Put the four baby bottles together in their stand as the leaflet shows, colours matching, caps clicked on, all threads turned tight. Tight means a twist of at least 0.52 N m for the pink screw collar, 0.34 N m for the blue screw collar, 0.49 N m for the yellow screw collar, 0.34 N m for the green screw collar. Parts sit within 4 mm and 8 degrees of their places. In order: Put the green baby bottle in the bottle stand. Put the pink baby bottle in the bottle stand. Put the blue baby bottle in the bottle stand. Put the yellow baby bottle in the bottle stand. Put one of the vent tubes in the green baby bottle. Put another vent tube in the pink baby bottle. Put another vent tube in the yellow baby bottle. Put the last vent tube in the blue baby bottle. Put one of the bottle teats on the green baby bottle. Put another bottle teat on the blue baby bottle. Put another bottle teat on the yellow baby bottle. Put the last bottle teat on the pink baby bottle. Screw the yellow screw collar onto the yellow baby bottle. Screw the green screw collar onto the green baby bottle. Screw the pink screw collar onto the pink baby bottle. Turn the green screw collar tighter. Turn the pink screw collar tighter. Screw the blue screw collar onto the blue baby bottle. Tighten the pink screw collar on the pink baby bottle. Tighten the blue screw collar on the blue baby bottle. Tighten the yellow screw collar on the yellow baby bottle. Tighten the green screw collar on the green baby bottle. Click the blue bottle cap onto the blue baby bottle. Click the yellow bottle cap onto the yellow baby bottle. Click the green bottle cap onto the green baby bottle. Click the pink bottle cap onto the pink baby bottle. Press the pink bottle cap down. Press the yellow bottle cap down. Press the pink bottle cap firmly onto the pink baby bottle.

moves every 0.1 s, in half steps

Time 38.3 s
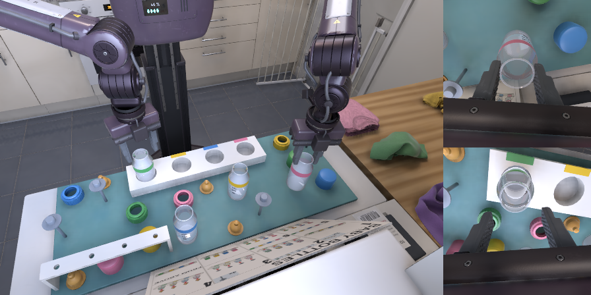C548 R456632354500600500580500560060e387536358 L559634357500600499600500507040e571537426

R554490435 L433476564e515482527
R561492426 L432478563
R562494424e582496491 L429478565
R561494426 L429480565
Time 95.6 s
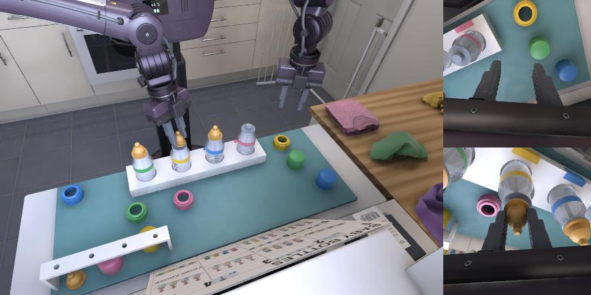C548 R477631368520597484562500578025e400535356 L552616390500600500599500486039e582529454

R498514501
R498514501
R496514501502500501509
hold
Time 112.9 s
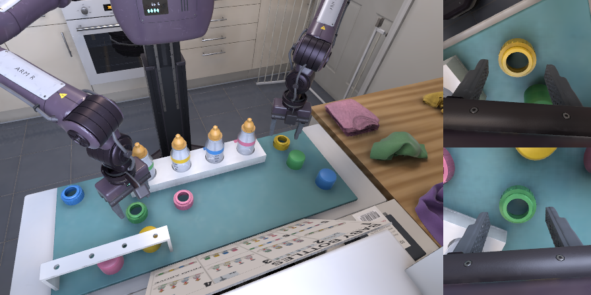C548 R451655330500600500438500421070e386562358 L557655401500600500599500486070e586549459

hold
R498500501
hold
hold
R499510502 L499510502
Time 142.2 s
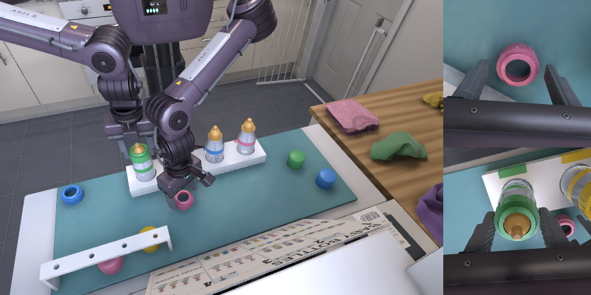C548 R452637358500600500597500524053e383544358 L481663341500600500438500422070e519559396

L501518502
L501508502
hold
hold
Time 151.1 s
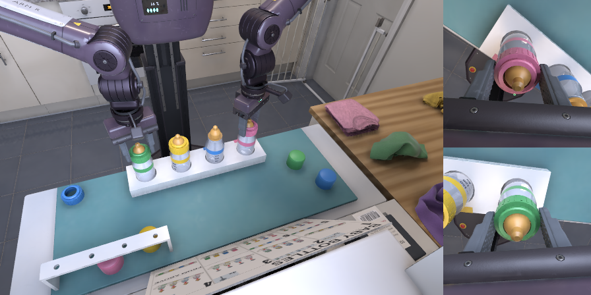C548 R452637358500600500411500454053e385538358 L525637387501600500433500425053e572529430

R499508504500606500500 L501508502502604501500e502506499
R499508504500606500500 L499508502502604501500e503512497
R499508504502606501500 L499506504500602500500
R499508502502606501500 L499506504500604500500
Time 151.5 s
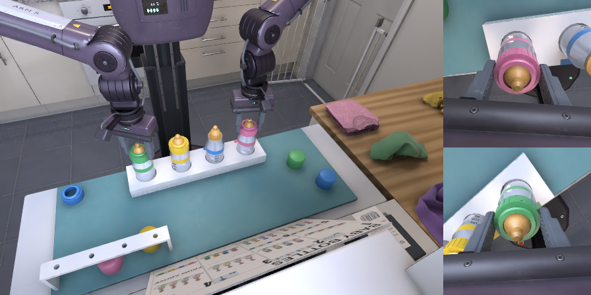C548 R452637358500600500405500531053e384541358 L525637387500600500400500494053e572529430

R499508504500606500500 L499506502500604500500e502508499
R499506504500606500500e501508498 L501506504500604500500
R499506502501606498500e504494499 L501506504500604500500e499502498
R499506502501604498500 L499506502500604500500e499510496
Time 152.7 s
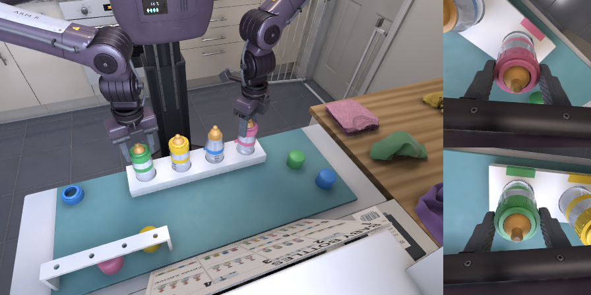C548 R452638359500600500589500546053e383545358 L525637387500600500562500578053e570526429

R500504500501562498500e496506501 L499504504500560500500
R500504500500530500500 L499504504500528500500
hold
R499504502
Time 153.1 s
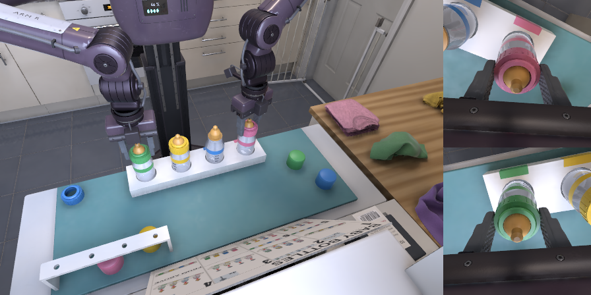C548 R452638359499600500596501527053e383545358 L525637387500600500576500565053e569525429

hold
R499504502499500498517 L501504502500502500513
hold
R500504500500500500500
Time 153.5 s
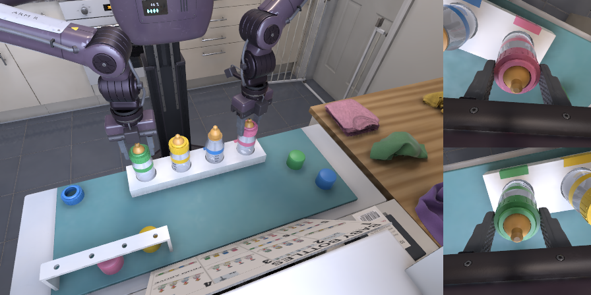C548 R452638359500600500596500527053e383545358 L525637387500600500577500564053e569525429

hold
hold
R499502502
L497498503
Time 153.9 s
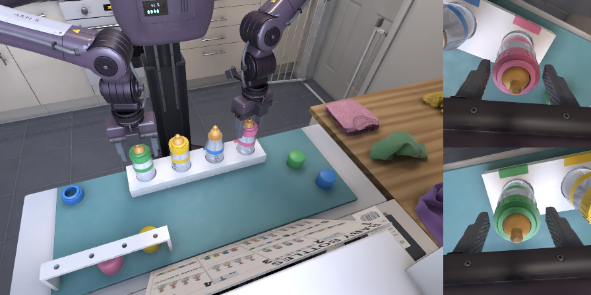C548 R452638358500600500596500527070e383545358 L526638387500600500577500564066e569525429

hold
R499492504 L499496504500492500500
R499480502 L499494502500476500500
R499464502e503464503 L499494502500450500500
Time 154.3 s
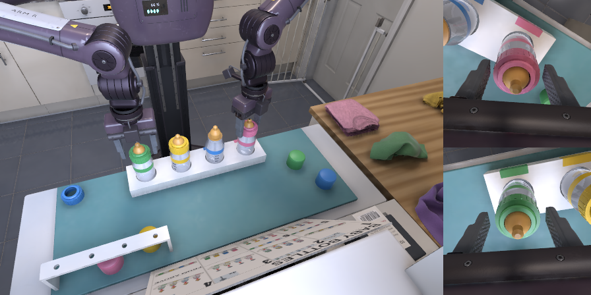C548 R452636359500600500596500527070e382545358 L525637387500600500567500574066e570525429

R497448503e498440508 L499496502500420500500
R488446505500488500500e490444514 L499498502500402500500
R477456508500472500500e480450519 L501500502500398500500
R468468509500456500500e473462521 L499500502500396500500
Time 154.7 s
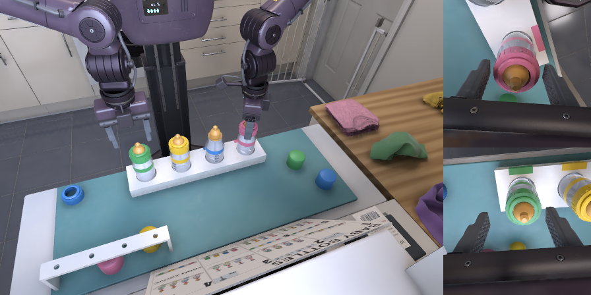C548 R448625360500600500591500541070e380532362 L526637387500600500500500600066e572529430

R460482507500444500500e467480522 L499500502500396500500
R455498504499440502500 L499498502500396500500
R456508500499440502500 L498498501498396499500e502514499
R460516495500438500500 L499500502500396500500
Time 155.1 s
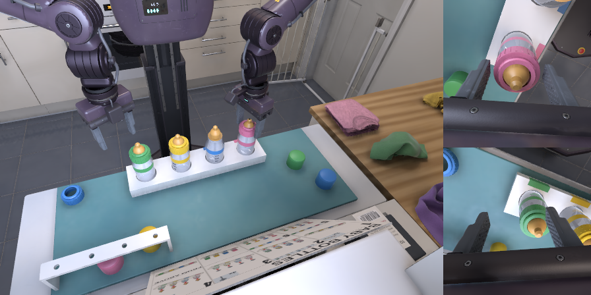C548 R439625360500600500563500577070e371531366 L525637387500600500429500570066e574532431

R462522493500438500500 L499500502500396500500
R463524491499438502500 L499500502500396500500
R464524489499438502500 L499500502500396500500e502514499
R466524488500438500500 L501500502500394500500
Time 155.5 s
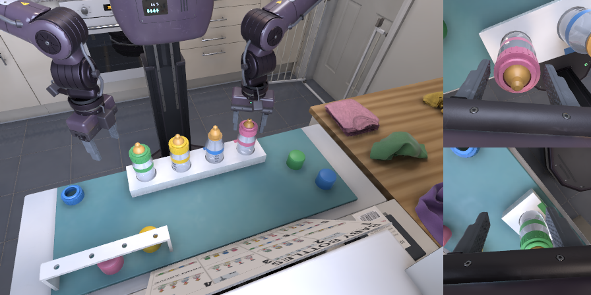C548 R431631357500600500521500598070e364534370 L525637387500600500400500497066e575536432

R467524486500438500500 L499498502500394500500
R465524484500440500500 L499498502500396500500
R465522484500440500500 L501500502500396500500e501514498
R468522482498438501500e483520510 L501500502500396500500
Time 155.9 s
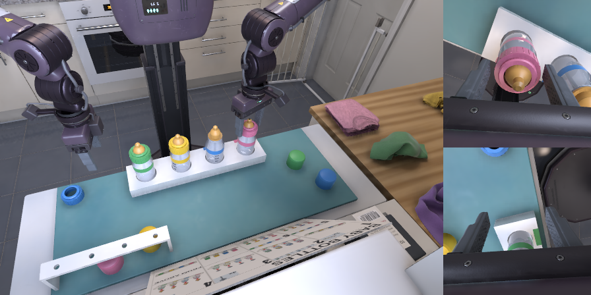C548 R424636353500600500475500597070e359537373 L525637387500600500432500426066e576540433

R468522482498438501500e485524510 L499500502500396500500e499504496
R467524484500438500500 L499500502500396500500e495494494
R468524482500438500500e485522510 L499498502500396500500
R468524482500438500500 L501498502500396500500
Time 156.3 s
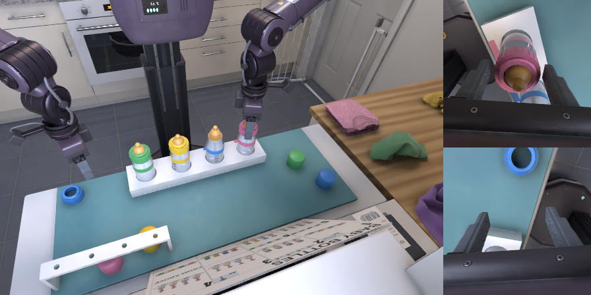C548 R416642349500600500433500574070e355543376 L525637387500600500505500400066e576540433

R467524484500438500500 L501500502500396500500e497496497
R467522484498438499500 L501500504500396500500
R467522484498438499500e488520511 L499498504500396500500e499504498
R467524486499438502500e492518506 L499500504502396501500
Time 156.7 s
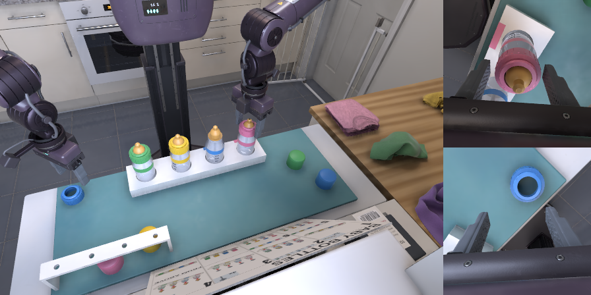C548 R409647344500600500407500536070e352546379 L525637387500600500575500434066e576540433

R470528489499438502500e494516505 L499498502500396500500e497496495
R476528489500444500500e497516503 L502500501500394500500e499490498
R483528495500452500500e498514499 L501500502500396500500
R490520499498464499500e505506497 L501498502500402500500
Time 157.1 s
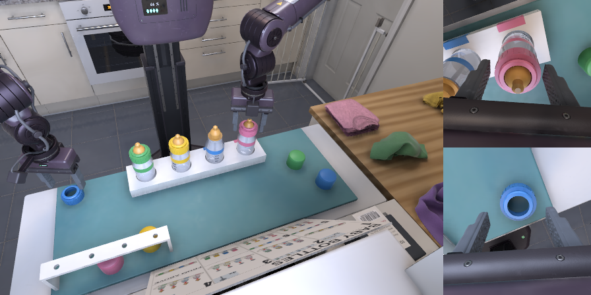C548 R404654342500600500400500496070e350550380 L525637387500600500600500507066e576540432

R496512501498478499500 L501498502500414500500
R498504501500488500500 L501500502500440500500
L501500504499472502500
hold
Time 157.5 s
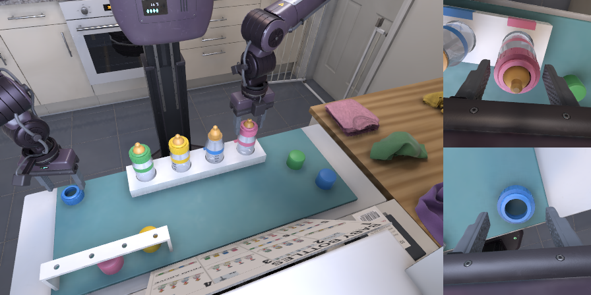C548 R403655342500600500401500488070e350550380 L525637387500600500590500543066e577543433

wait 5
R501498502
hold
hold
R504510501
R504522501
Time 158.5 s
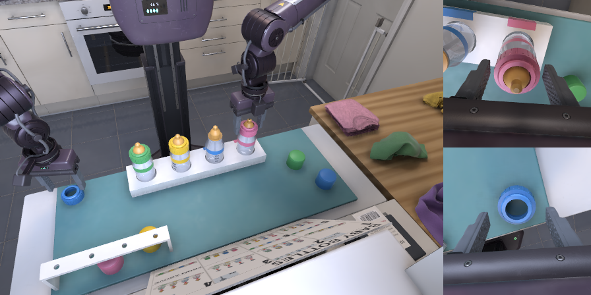C548 R404656342500600500401500489070e351550379 L525637387500600500591500543066e577543433

R501534502e512516489 Le499502498
R499542502
R499534502
R501518502
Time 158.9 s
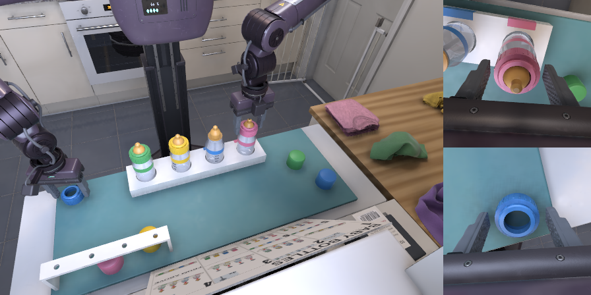C548 R404664342500600501401500489070e353553377 L525637387500600500591500543066e577543433

hold
hold
R501498502
hold
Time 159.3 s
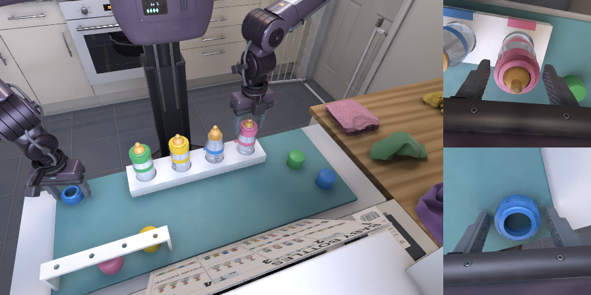C548 R404665342500600500401500489070e353554377 L525637387500600500591500542066e577543433

L502500501500500500460
L501500502500500500460
L501498504500500500460
L501498502
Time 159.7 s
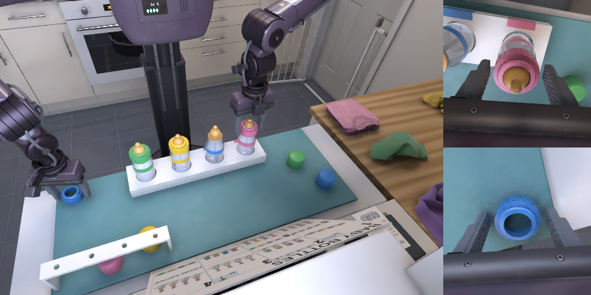C548 R404665342500600500401500489070e353554377 L525637387500600500591500543065e577543433

hold
L499500502500500500460
L499500502500500500490
L499500502498500499490
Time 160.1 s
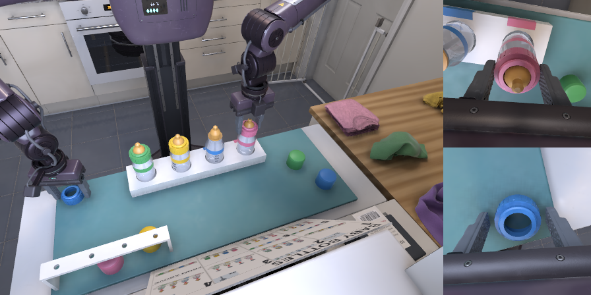C548 R404665342500600500401500489070e353554377 L525637387500600500590500543053e577543433

L501500504498504499490
L501504502500516500500
L501510502500534500500
L501510502500564500500e497492495
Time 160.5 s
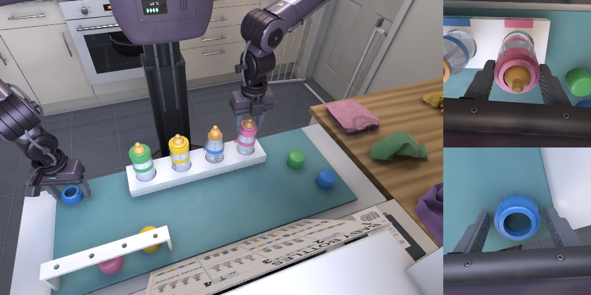C548 R404665342500600500401500489070e353554377 L525637387500600500597500524053e577542433

L503510503500590500500e495486494
L503510503500602500500e493486494
L501510502500604500500
L501510502500606500500
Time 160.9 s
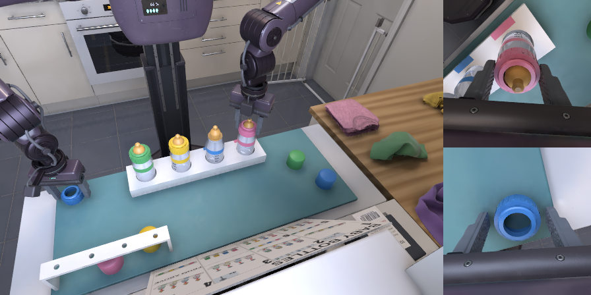C548 R404665342500600500401500489070e353554377 L525637387500600500587500451053e576539432

L503510505500606500500
L503510505499604502500e495486496
L501510504500604500500e490482491
L501510504500606500500e490484491
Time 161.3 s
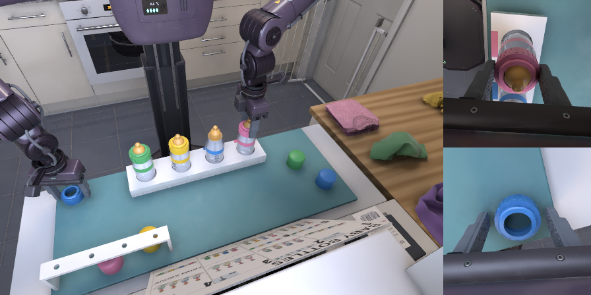C548 R404665342500600500401500489070e353554377 L525637387501600500526500403053e574535431

L501508504500606500500
L503508505500606500500
L503508505500604500500
L501508504502604501500e490484491
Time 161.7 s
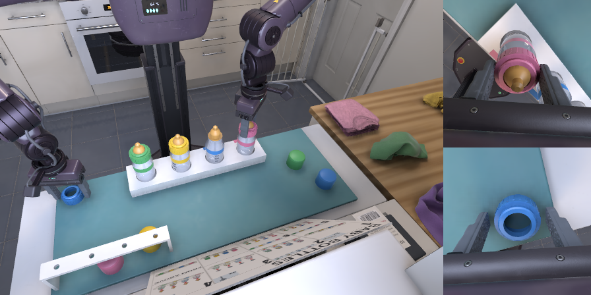C548 R404665342500600500401500489070e353554377 L525637387500600500449500414053e573532431

L501508504502606501500e486480490
L503508505500606500500e493496494
L503508505500604500500e502508499
L503508505500604500500e497500495
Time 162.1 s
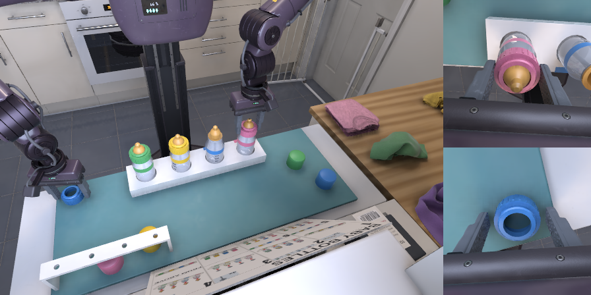C548 R404665342500600500401500489070e353554377 L525637387500600500403500476053e572530430

R501498502 L503508505500606500500e497502495
L503508505500606500500e499508496
L503508505500604500500e495502494
L503506505500604500500e497508495
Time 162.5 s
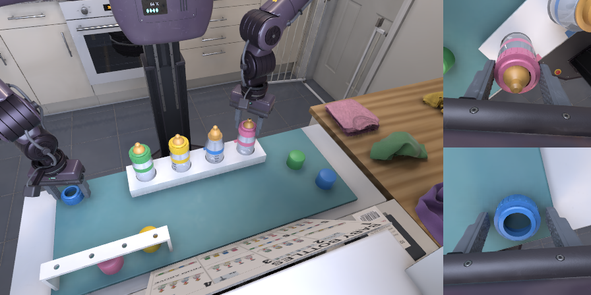C548 R404665342500600500401500489070e353554377 L525637387500600500415500552053e572529430

L503506505501606498500
L503506505500606500500
L503506505500604500500e499510496
L503506505501604498500
